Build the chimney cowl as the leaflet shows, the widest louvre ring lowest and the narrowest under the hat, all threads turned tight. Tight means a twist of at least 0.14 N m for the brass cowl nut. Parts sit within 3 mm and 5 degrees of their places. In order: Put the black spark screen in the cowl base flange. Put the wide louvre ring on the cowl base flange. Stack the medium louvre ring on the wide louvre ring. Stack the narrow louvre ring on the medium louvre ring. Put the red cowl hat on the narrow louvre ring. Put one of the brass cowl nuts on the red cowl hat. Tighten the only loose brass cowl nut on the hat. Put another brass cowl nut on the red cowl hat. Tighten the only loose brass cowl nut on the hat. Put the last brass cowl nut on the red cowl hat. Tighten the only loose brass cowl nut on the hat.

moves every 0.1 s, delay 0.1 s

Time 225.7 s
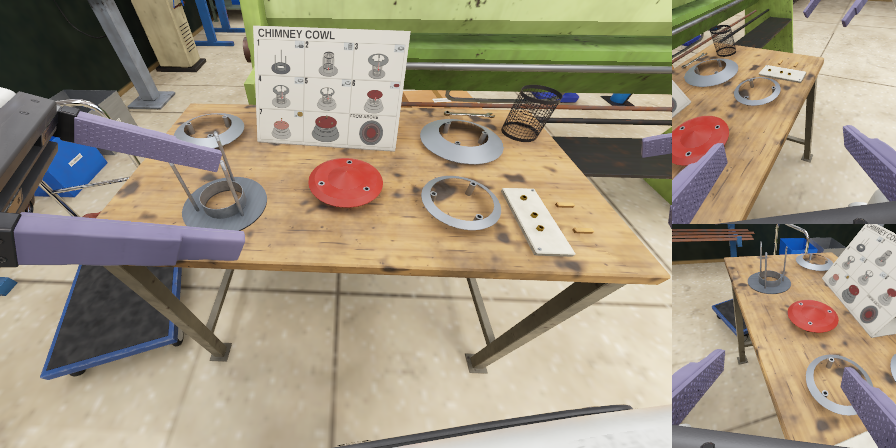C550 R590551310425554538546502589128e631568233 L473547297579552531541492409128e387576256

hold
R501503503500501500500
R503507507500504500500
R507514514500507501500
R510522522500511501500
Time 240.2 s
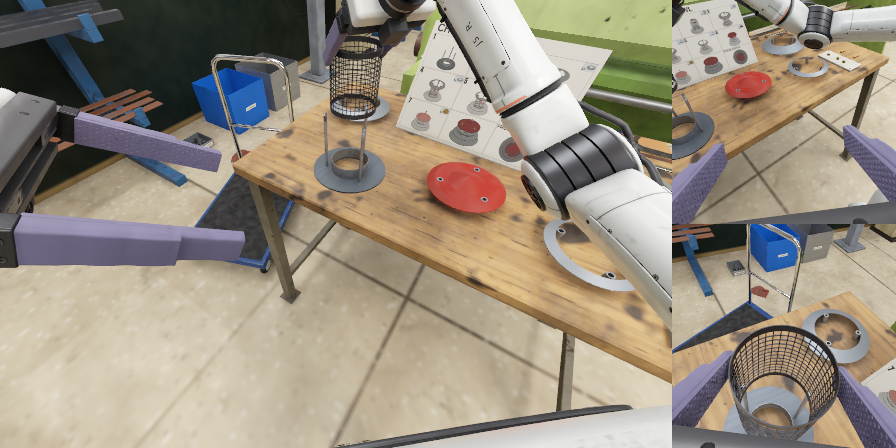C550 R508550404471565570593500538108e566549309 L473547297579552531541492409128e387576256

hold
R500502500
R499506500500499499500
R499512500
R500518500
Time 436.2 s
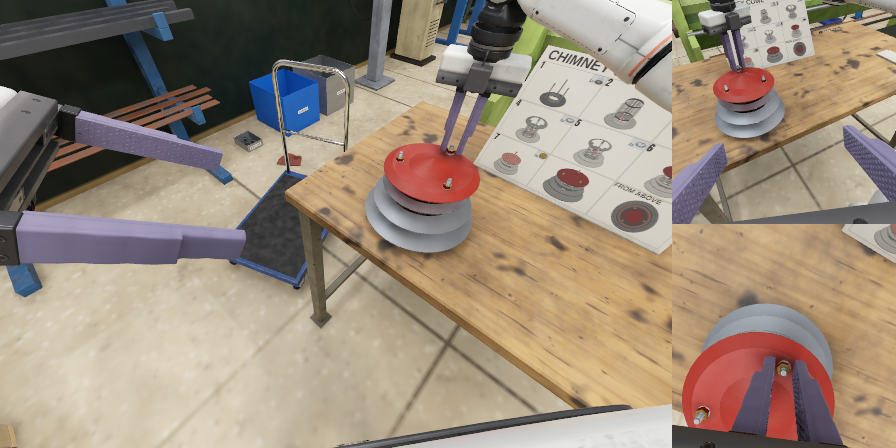C550 R559583370500600500596500473020e592530304 L474547297579552531541492409128e387576256

R500501500500490500500
R500500500
hold
hold
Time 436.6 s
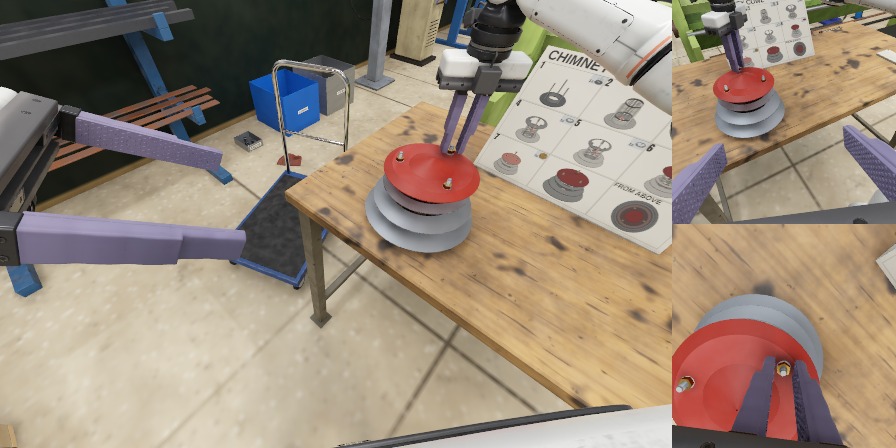C550 R559583370500600500600500490020e592530304 L474547297579552531541492409128e387576256

R500500500500500500489
hold
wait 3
R500500500500500500497
R500500500500512500497
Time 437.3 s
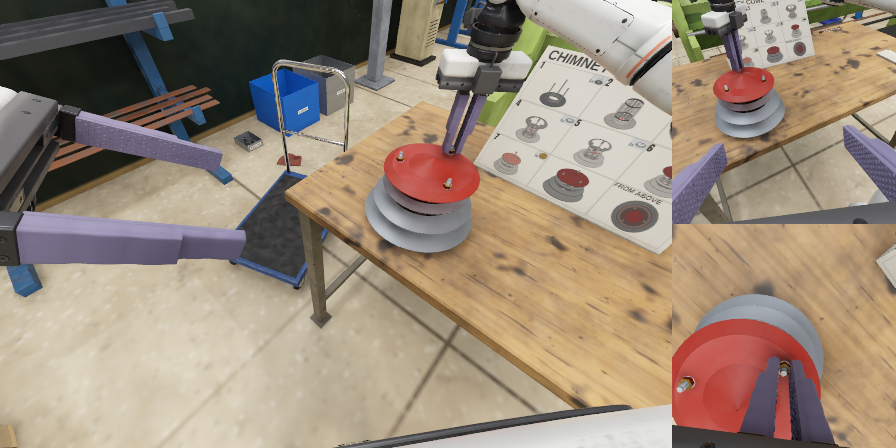C550 R559583370500600500600500491012e592530304 L474547297579552531541492409128e387576256

R500500500500534500497
R500500500500548500505e500498500
R500500500500552500500
R500500500500552500500
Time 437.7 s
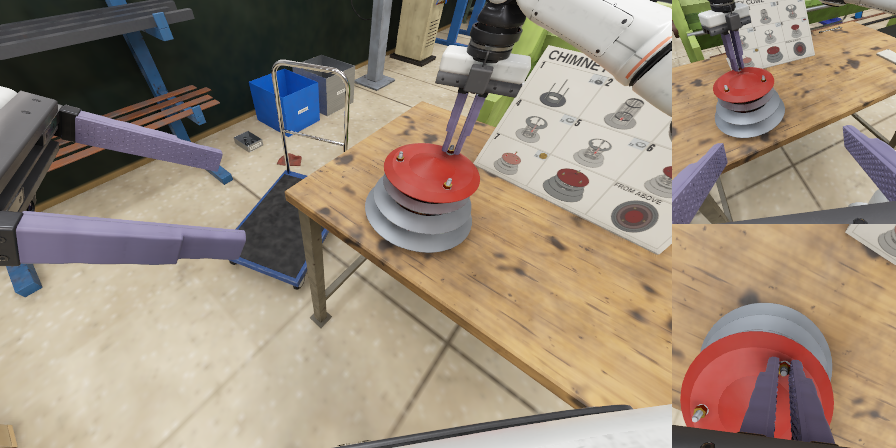C550 R559583370500600500581500441012e592530304 L474546297579552531541492409128e387576257

R500500500500552500500
R500500500500553500500e501498499
R500500500500553500500
R500500500500553500500
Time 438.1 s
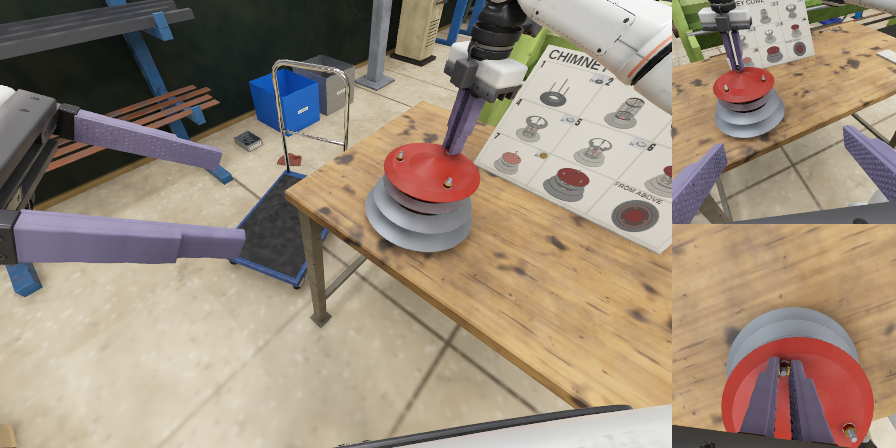C550 R559582370500600500513500401012e592530304 L474546297579552531541492409128e387576257

R500500500500553500500
R500500500500552500500
R500500500499552500500e498498501
R500500500499553500500
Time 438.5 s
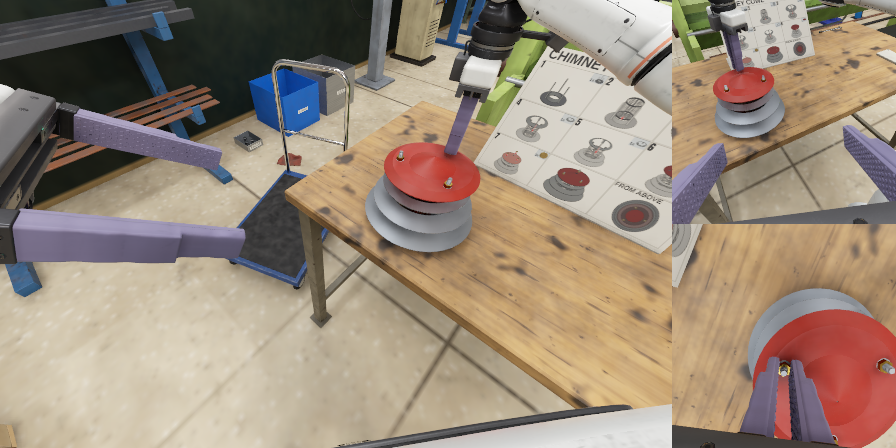C550 R559582370500600500438500422012e592530304 L474546297579552531541492409128e387575257

R500500500500553500500
R500500501500552500500
R500500501500552500500e499497501
R500500501500553500500
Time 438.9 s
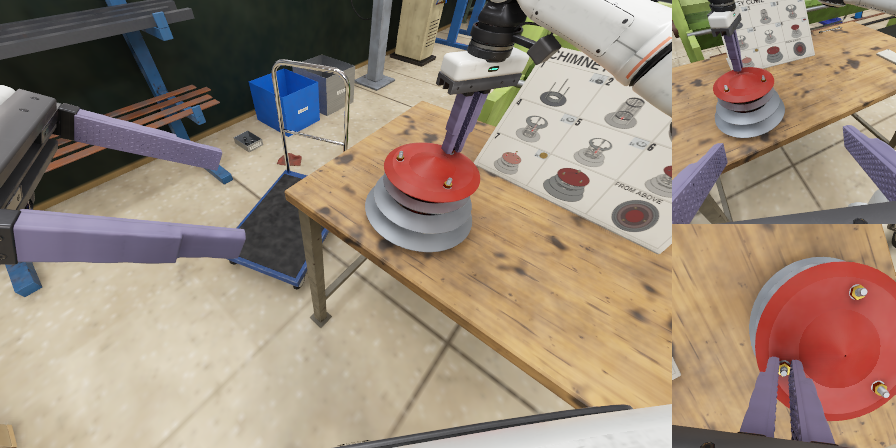C550 R559583370500600500400500490012e591530304 L474546297579552531541492409128e387576257

R500500501500553500500
R500499501500553499500
R500499501500553499500
R500499501501552500500e501499500
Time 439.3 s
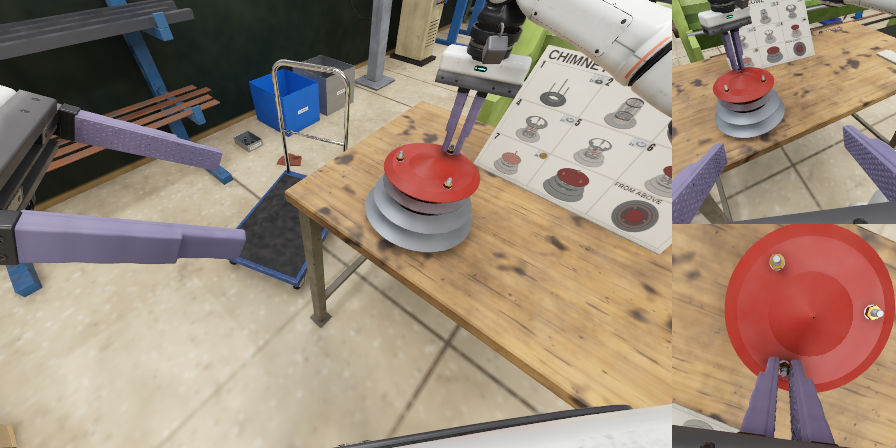C550 R559583370500600499424501566012e591531304 L474546297579552531541492409128e387576256

R500499501501552500500
R500499500500553500500
R500499500500553500500
R500499500500553500500e501498499
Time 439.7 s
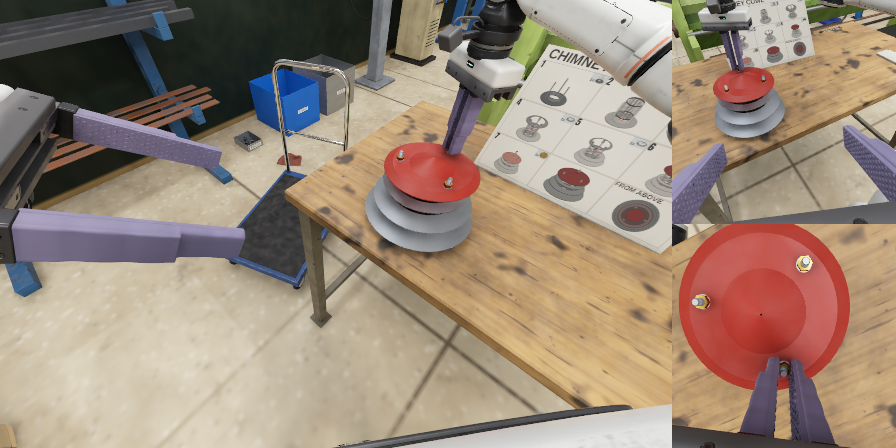C550 R559582370500600500495500600012e591531304 L474546297579552531541492409128e387575257

R500499500500553500500
R500499500500540500500
R500499500500519500500
hold
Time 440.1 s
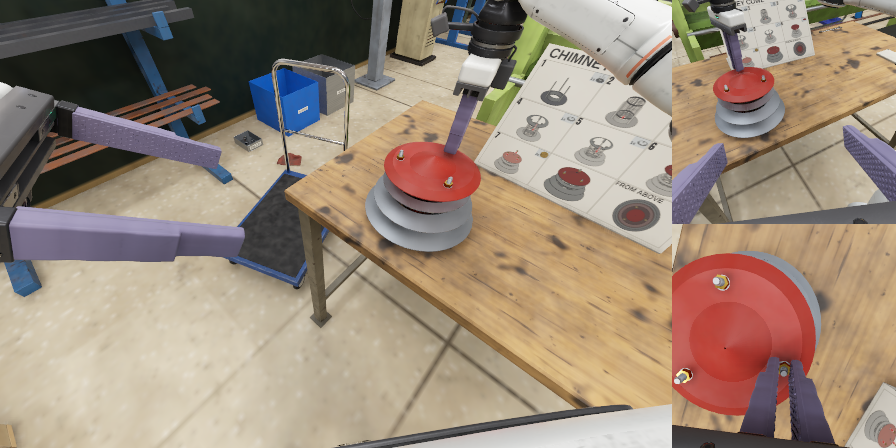C550 R559582370499600500557501582012e591531304 L474546297579552531541492409128e387575257

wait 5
R501498500
hold
hold
R500498500500500499510
R500498500500500499508
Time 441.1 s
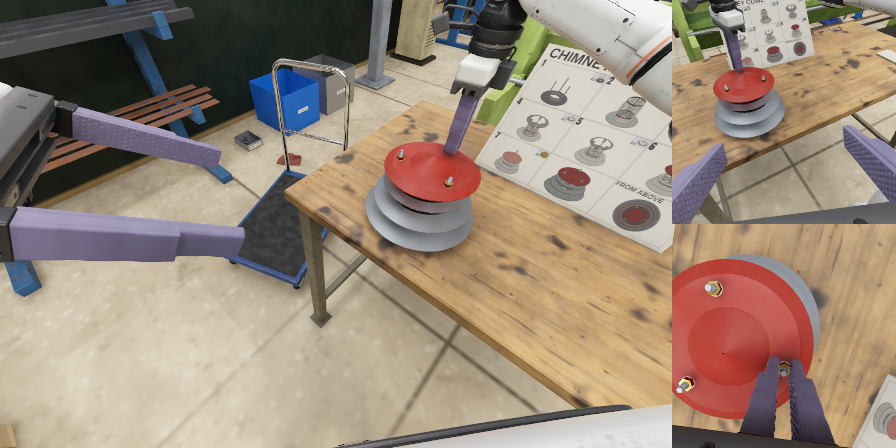C550 R559582370500600500558500581012e591531304 L474546297579552531541492409128e387575257

hold
hold
R500501499500488500500
R500501500500467500500
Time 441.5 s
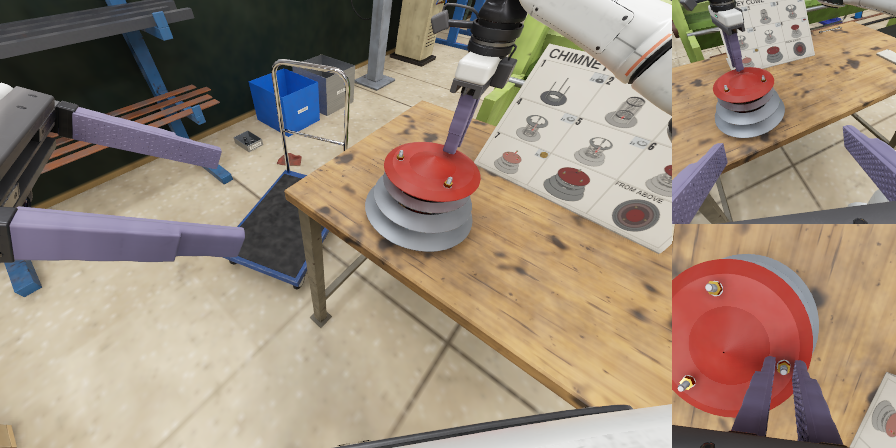C550 R559582370500600500552500585020e591530304 L474546297579552531541492409128e387575257

R500501500500452500500
R500501500500448500500e500497501
R500500500500447500500
R500499500500447501500
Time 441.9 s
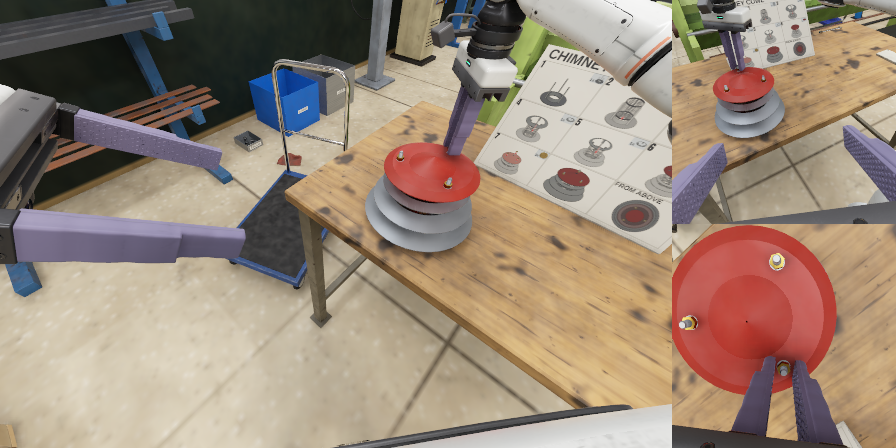C550 R559582370500600500478500598020e592531304 L474547297579552531541492409128e387576256

R500501499499448500500
R501501500500448500500
R500500500500447500500e500497500
R500499500500447500500
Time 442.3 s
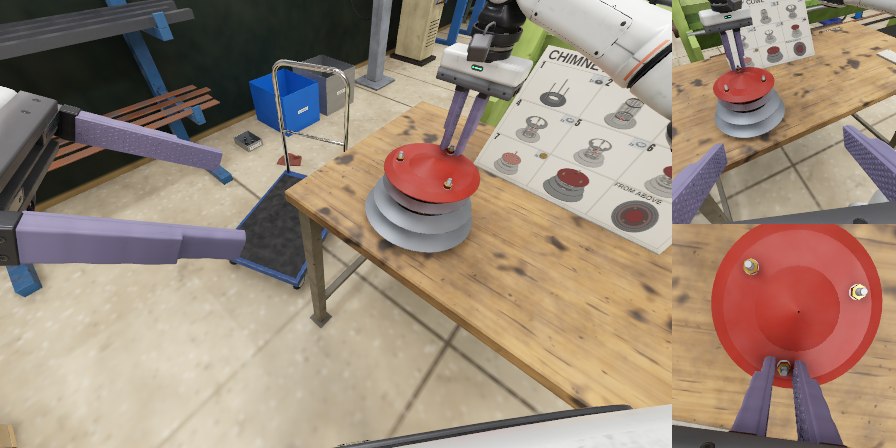C550 R559583370500600500415500552020e592531304 L474547297579552531541492409128e387576256

R500499500500448500500
R500500500500448500500
R500501500500447500500
R500500500500447500500e499497501
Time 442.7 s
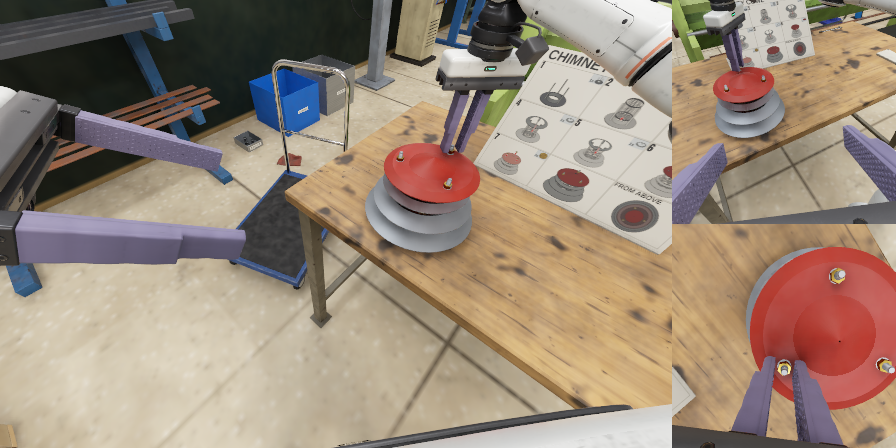C550 R559583370500600500403500475020e592531304 L474547297579552531541492409128e387576256

R500500500500447500500
R500500500500448500500
R500500500500448500500
R500500500500447500500e500498500
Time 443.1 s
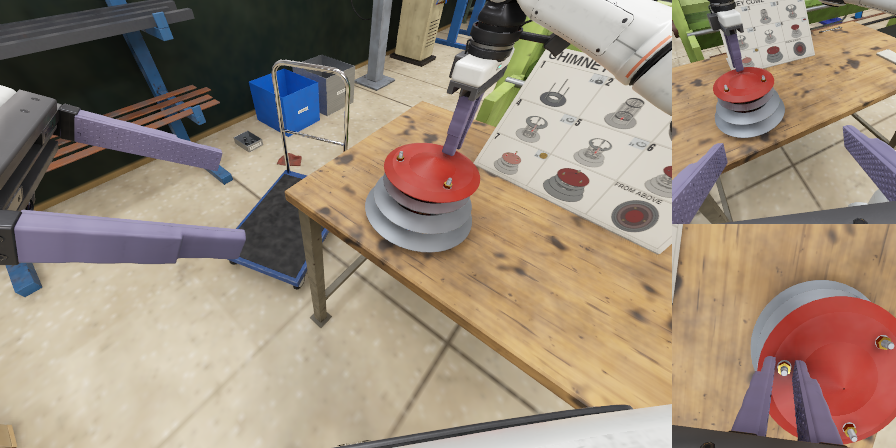C550 R559582370500600500451500413020e591531304 L474546297579552531541492409128e387576256

R500500500500447500500
R500499500500448500500
R500500500500448500500
R500500500500447501500e502498498
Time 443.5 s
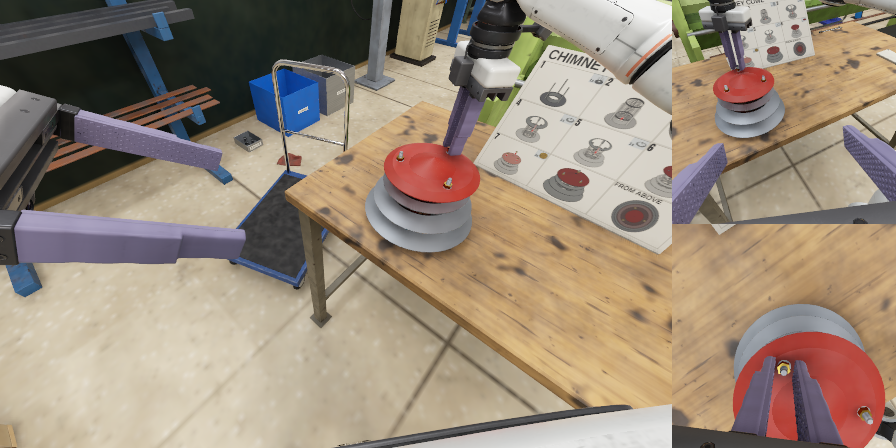C550 R559582370500600500529500404020e591530304 L474546297579552531541492409128e387576257

R500500500500447501500
R501500500501448500500
R500500500500448500500
R500500500500447500500
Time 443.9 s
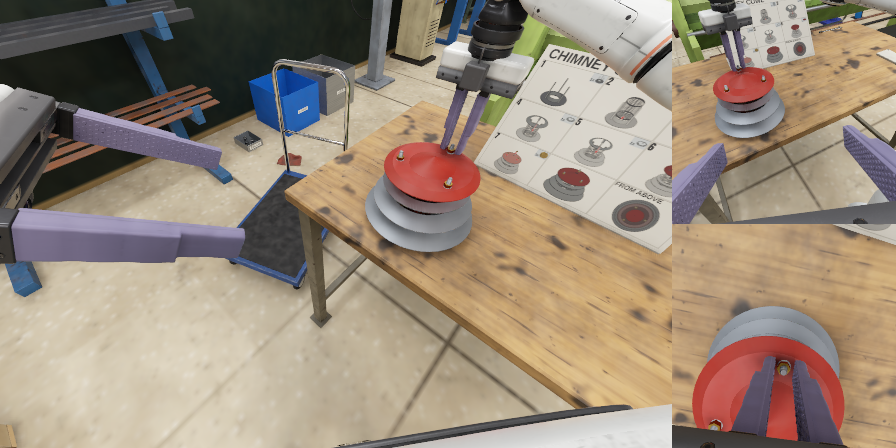C550 R559582370500600500589500455020e592530304 L474546297579552531541492409128e387575257

R499500500500459500500e499497501
R500501500500481500500
hold
hold
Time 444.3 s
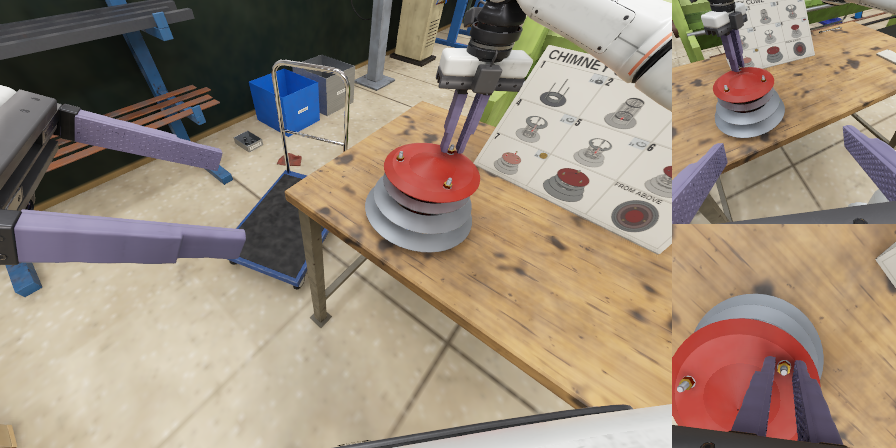C550 R559583370500600500600500491020e592530304 L474546297579552531541492409128e387576257

hold
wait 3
R500501500
hold
hold
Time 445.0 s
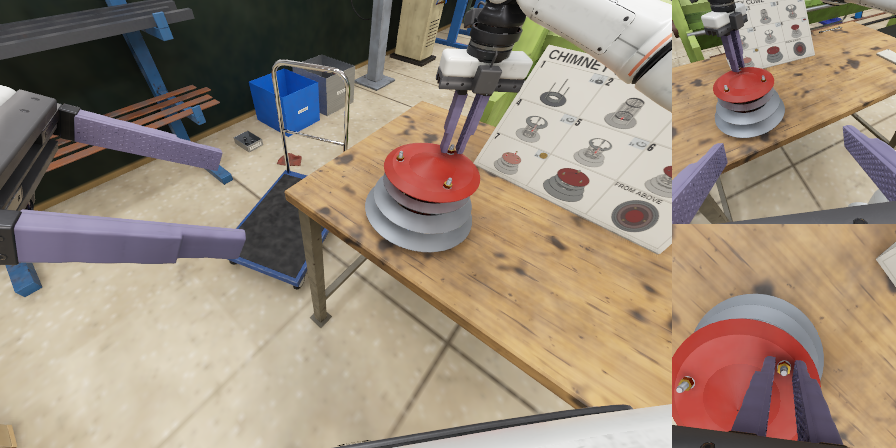C550 R559583370500600500599500490020e592530304 L474546297579552531541492409128e387576257

hold
R500500500500500500489
hold
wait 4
R500500500500512500500
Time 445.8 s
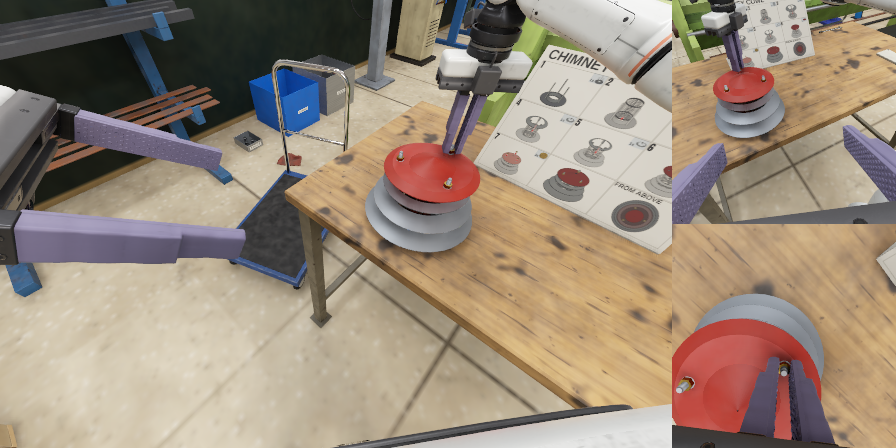C550 R559583370500600500599500490012e592530304 L474546297579552531541492409128e387576257

R500500500500533500497
R500500500500547500497
R500499500500552500497
R500499500500553500497e501498499
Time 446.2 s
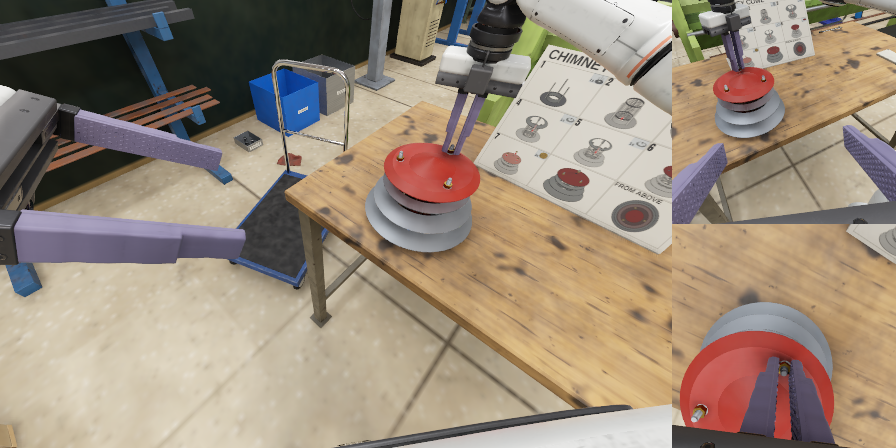C550 R559583370500600500581500441012e592531304 L474546297579552531541492409128e387576256

R500499500500552500505
R500499500500552499500
R500499500500553499500
R500499500500553500500e500498500
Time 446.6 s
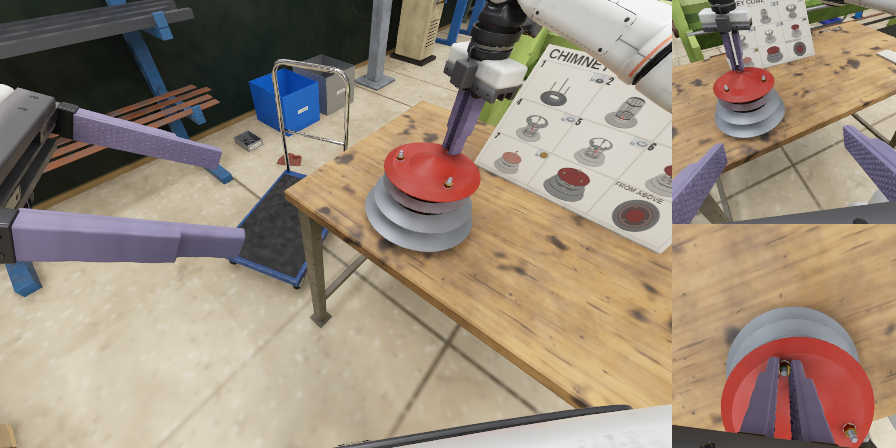C550 R559583370500600500514500401012e592530304 L474546297579552531541492409128e387575257

R500499500500552500500
R500499500500552500500
R500499500500553500500
R500499500500553500500e500498500
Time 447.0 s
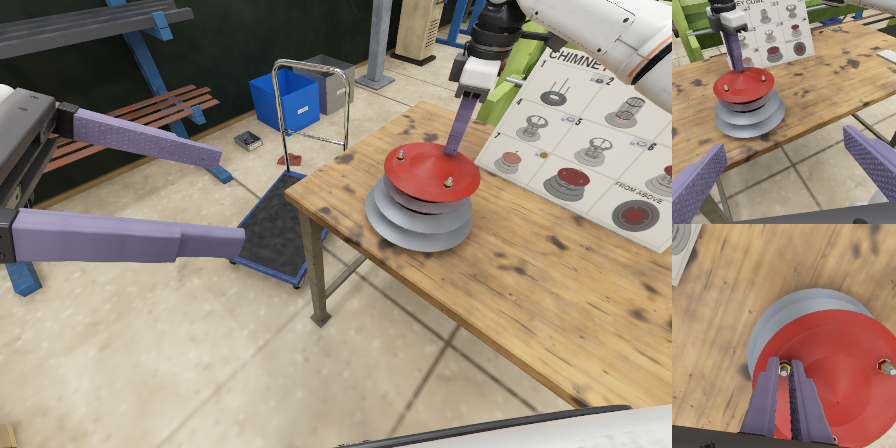C550 R559583370500600500438500421012e592531304 L474546297579552531541492409128e387575257

R500499500500552500500
R500499500500552500500
R500499500500553500500
R500499500500553500500
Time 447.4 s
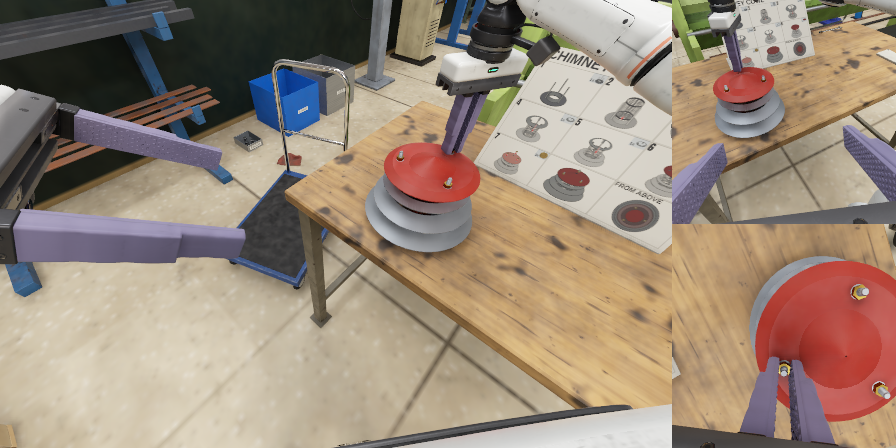C550 R559583370500600500400500490012e592531304 L474546297579552531541492409128e387576257

R500499500500552500500e499498501
R500499500500552500500
R500499500500553500500
R500499500500553500500
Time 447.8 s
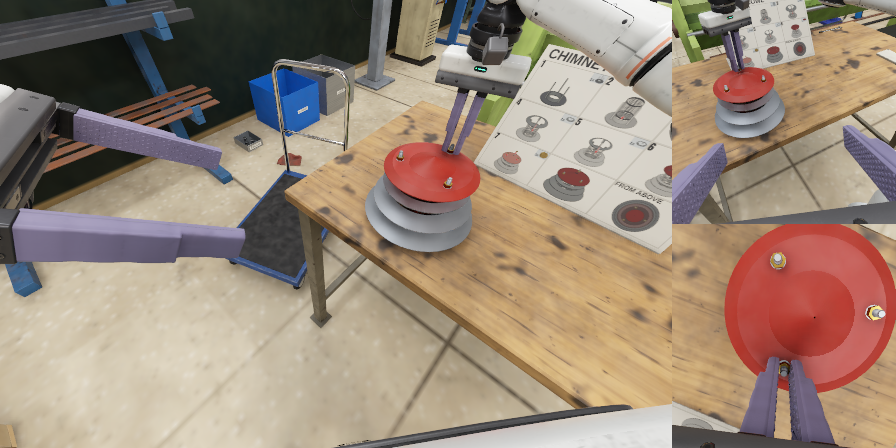C550 R559583370500600500424500565012e592531304 L474546297579552531541492409128e387575257

R500499500500552500500e499498501
R500499500500552500500
R500499500500553500500
R500499500500553500500
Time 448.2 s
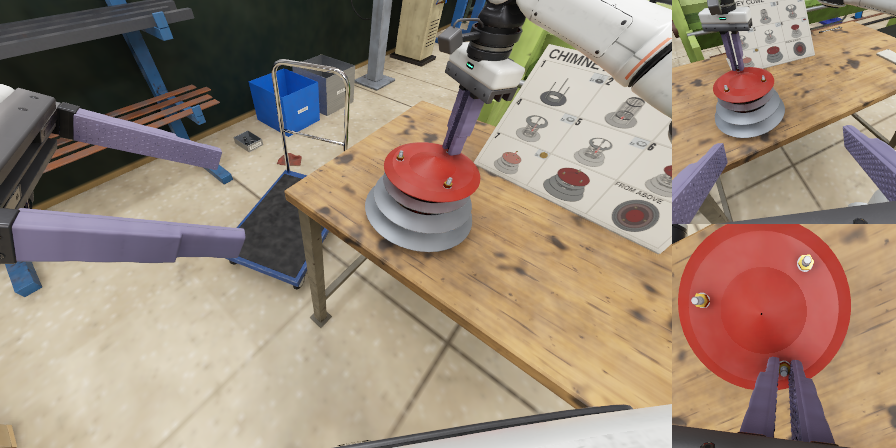C550 R559583370500600500494500600012e592531304 L474546297579552531541492409128e387575257

R500499500500552500500e500498500
R500499500500540500500
R500499500500519500500
R500499500500505500500
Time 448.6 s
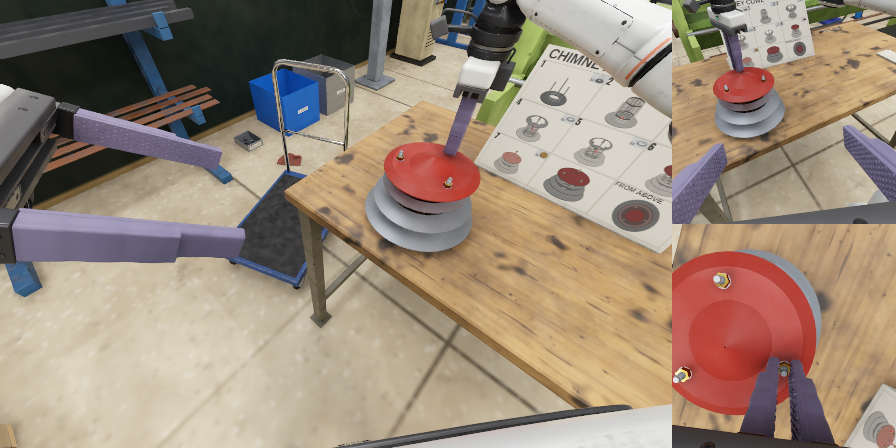C550 R559583370500600500556500583012e592531304 L474546297579552531541492409128e387575257

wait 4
R500498500
hold
hold
R500498500500500500510
R500498500500500500508
hold
hold
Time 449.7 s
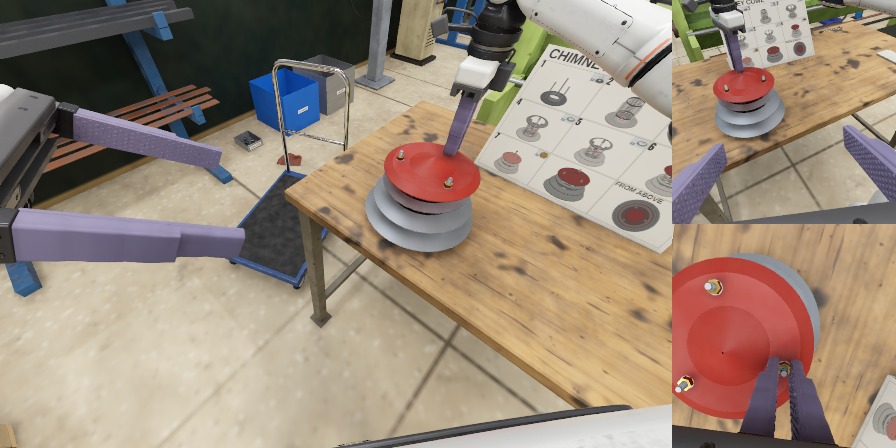C550 R559583370500600500557500582012e592531304 L474546297579552531541492409128e387575257

hold
hold
R500501500500488500500
R500501500500467500500
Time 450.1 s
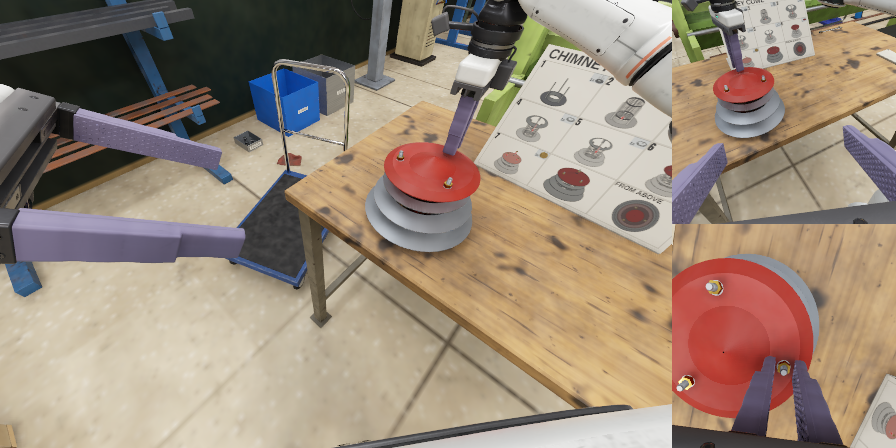C550 R559582370500600500551500586020e592531304 L474546297579552531541492409128e387575257

R500500500500452500500
R500500500500448500500e500497500
R500500500500447500500
R500500500500447500500
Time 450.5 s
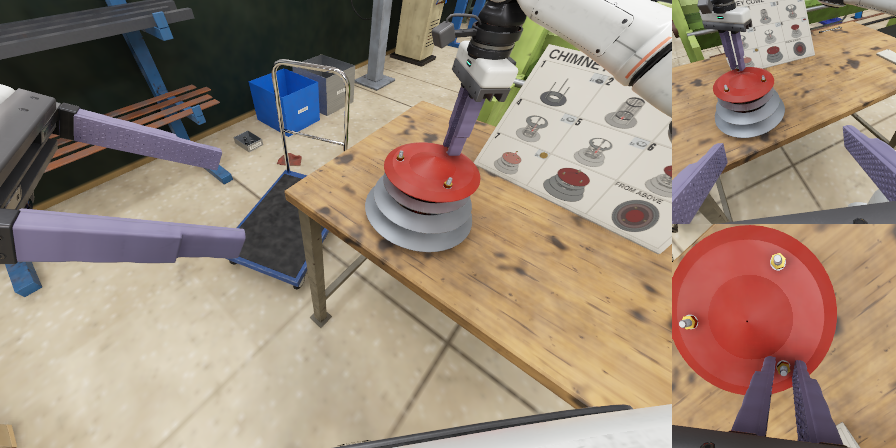C550 R559582370500600500478500597020e592531304 L474546297579552531541492409128e387576257

R500500499500448500500
R500500500500448500500
R500500500500447500500e499497501
R500500500500447500500
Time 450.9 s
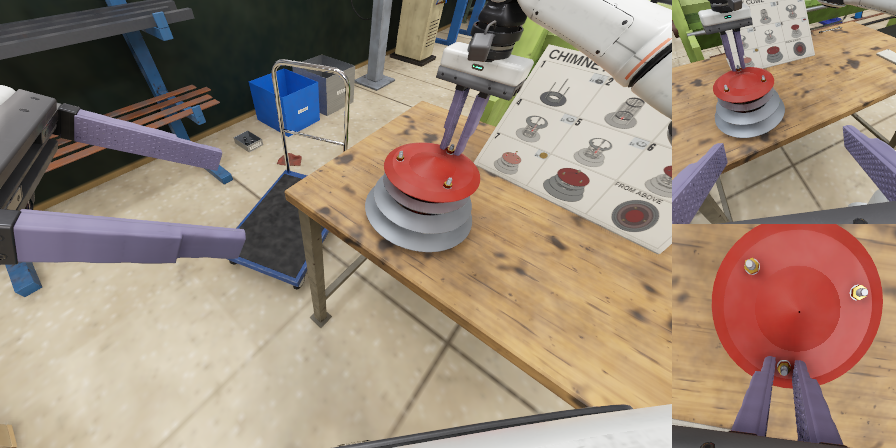C550 R559583370500600500414500551020e592531304 L474546297579552531541492409128e387576257

R500500500500448500500
R500500500500448500500
R500500500500447500500
R500500500500447500500e499497501
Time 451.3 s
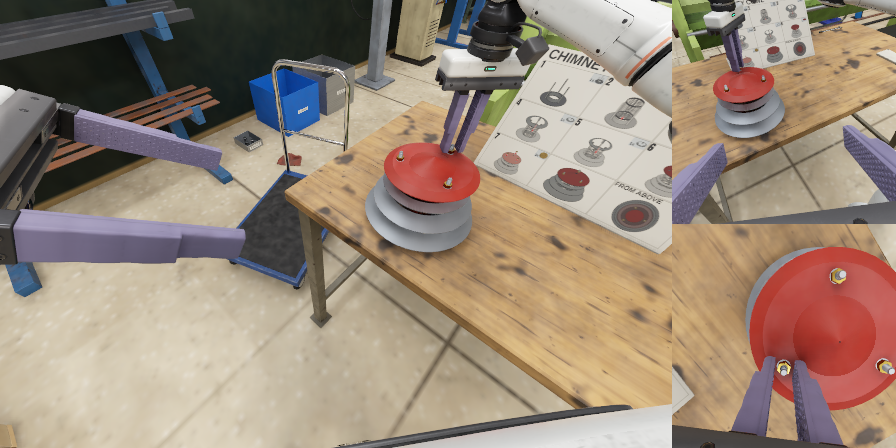C550 R559582370500600500404500474020e592531304 L474546297579552531541492409128e387576257

R500500500500447500500
R500500500500448500500
R500500500500448500500
R500500500500447500500e500497500
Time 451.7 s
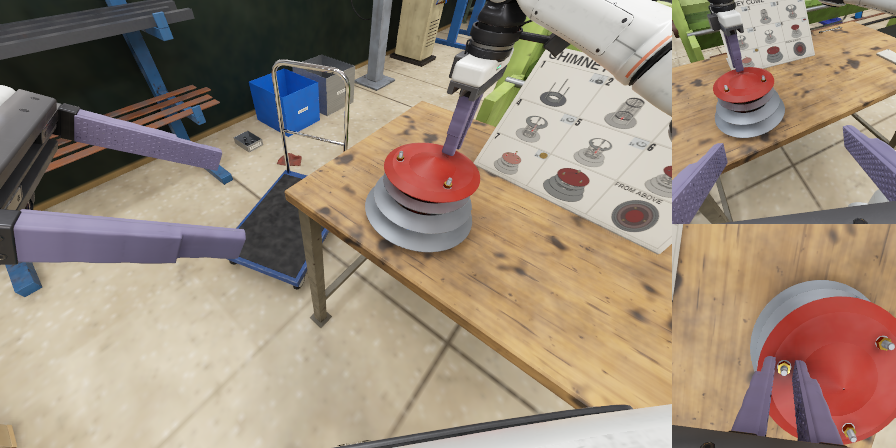C550 R559582370500600500452500412020e591531304 L474546297579552531541492409128e387576257

R500500500500447500500
R500500500501448500500
R500500500500448500500
R500500500500447500500
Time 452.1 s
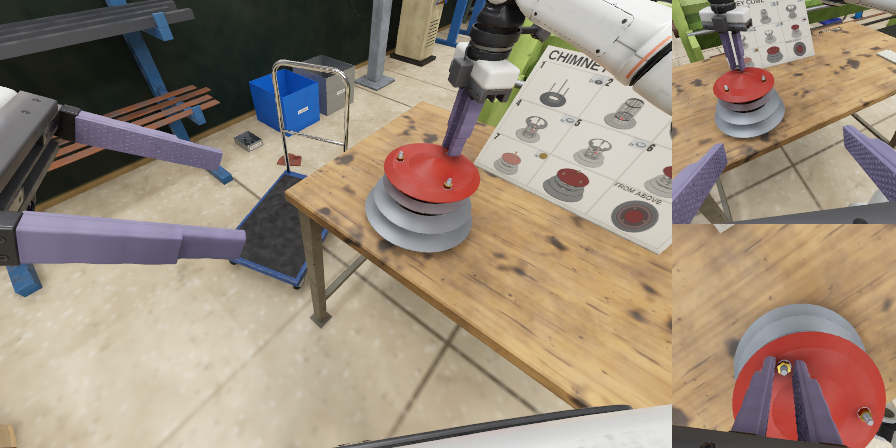C550 R559583370500600500530500405020e591530304 L474547297579552531541492409128e387576256

R500500500500447501500e502498498
R500500500500448500500
R500499500500448500500
R500500500500447500500
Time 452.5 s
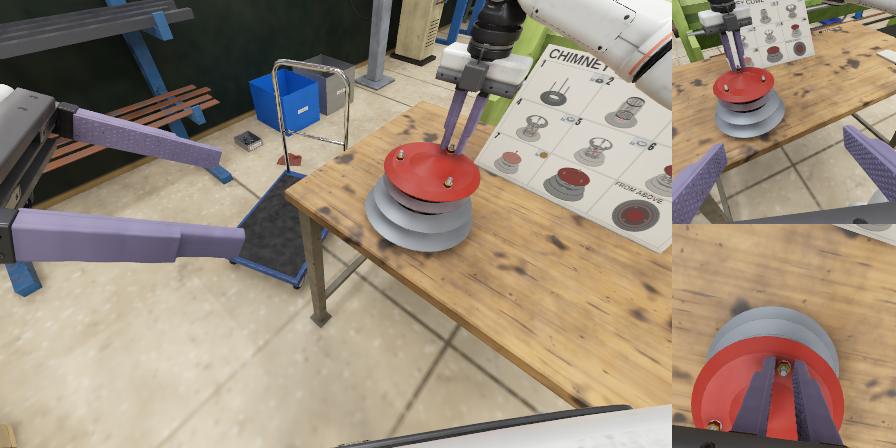C550 R559582370500600500590500455020e591530304 L474546297579552531541492409128e387575257

R501501500500459500500
R500500500500481500500
R500500501
hold
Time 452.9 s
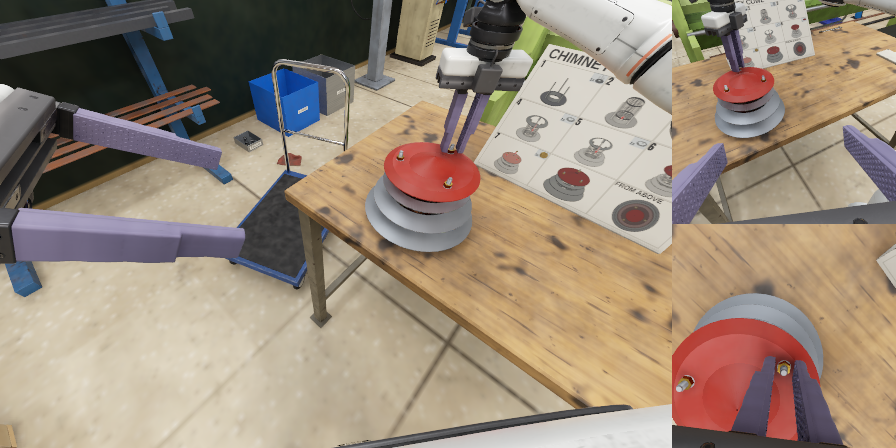C550 R559582370500600500600500491020e591530304 L474546297579552531541492409128e387575257

hold
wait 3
R500501499
hold
hold
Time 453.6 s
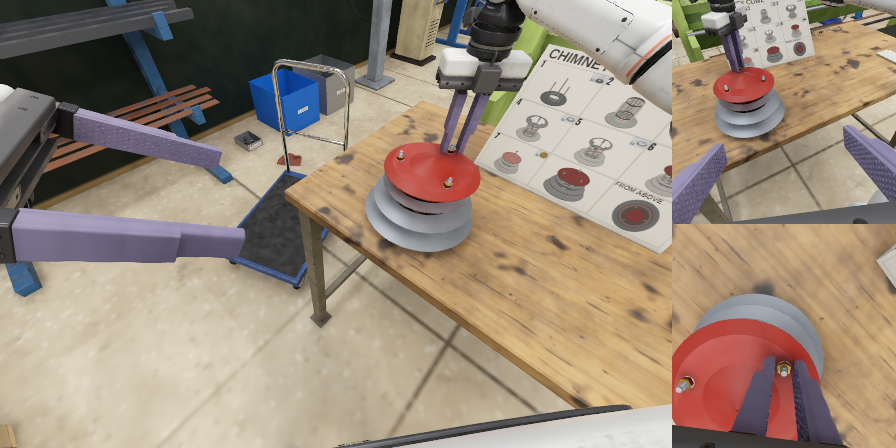C550 R559583370500600500600500491020e591530304 L474546297579552531541492409128e387575257

hold
R500500500500500500489
hold
hold
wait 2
